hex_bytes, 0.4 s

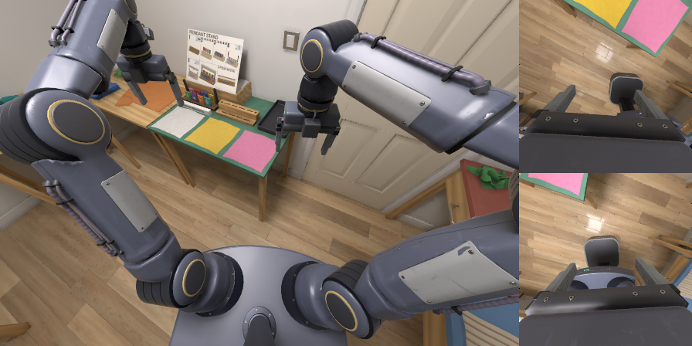R 110 337 317, 0 100 0, 100 0 -9, 110. L -303 311 490, 0 100 0, 100 0 -9, 110. Base. Head 5 55. Camera 758, 0 82 57, 100 0 0

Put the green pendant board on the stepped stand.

80480A80280080080000080480A7FF8008008000008889917B9800800
